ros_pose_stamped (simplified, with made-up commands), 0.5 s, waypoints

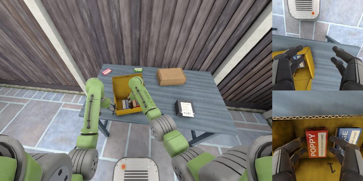R 559 4 813, 5 1 -100, -18 98 0, 67, tips 18 -42 147, 18 41 147, -18 41 147, -18 -42 147. L 426 198 921, 0 0 -100, 0 100 0, 80, tips 18 48 147, 18 -48 147, -18 -48 147, -18 48 147. Base. Head 0 52. Camera 108 1 1553, 61 0 -79, 0 -100 0
right_pose: {position: {x: 0.5591, y: 0.0037, z: 0.8128}, orientation: {x: -0.092, y: 0.995, z: 0.004, w: 0.026}}
right_gripper: {position: 0.0673}
right_thumb: {thumb_x: 0.0184, thumb_y: -0.0422, thumb_z: 0.1465}
right_index: {index_x: 0.0184, index_y: 0.0411, index_z: 0.1466}
right_middle: {middle_x: -0.0184, middle_y: 0.0413, middle_z: 0.1468}
right_ring: {ring_x: -0.0184, ring_y: -0.0417, ring_z: 0.1467}
left_pose: {position: {x: 0.4263, y: 0.1981, z: 0.9207}, orientation: {x: 0.002, y: 1.000, z: 0.001, w: 0.000}}
left_gripper: {position: 0.0802}
left_thumb: {thumb_x: 0.0180, thumb_y: 0.0483, thumb_z: 0.1468}
left_index: {index_x: 0.0184, index_y: -0.0479, index_z: 0.1467}
left_middle: {middle_x: -0.0184, middle_y: -0.0479, middle_z: 0.1468}
left_ring: {ring_x: -0.0184, ring_y: 0.0481, ring_z: 0.1468}
base: {forward: 0.0000, left: 0.0000, turn_left: 0.000}
head: {pan: -0.001, tilt: 0.908}

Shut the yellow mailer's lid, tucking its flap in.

right_pose: {position: {x: 0.5401, y: -0.0019, z: 0.8814}, orientation: {x: -0.092, y: 0.996, z: 0.004, w: 0.021}}
right_gripper: {position: 0.0694}
right_thumb: {thumb_x: 0.0184, thumb_y: -0.0433, thumb_z: 0.1465}
right_index: {index_x: 0.0184, index_y: 0.0426, index_z: 0.1466}
right_middle: {middle_x: -0.0184, middle_y: 0.0429, middle_z: 0.1468}
right_ring: {ring_x: -0.0184, ring_y: -0.0430, ring_z: 0.1467}
left_pose: {position: {x: 0.4263, y: 0.1981, z: 0.9208}, orientation: {x: 0.002, y: 1.000, z: 0.000, w: 0.000}}
left_gripper: {position: 0.0805}
left_thumb: {thumb_x: 0.0181, thumb_y: 0.0486, thumb_z: 0.1468}
left_middle: {middle_x: -0.0184, middle_y: -0.0483, middle_z: 0.1468}
left_ring: {ring_x: -0.0184, ring_y: 0.0484, ring_z: 0.1468}
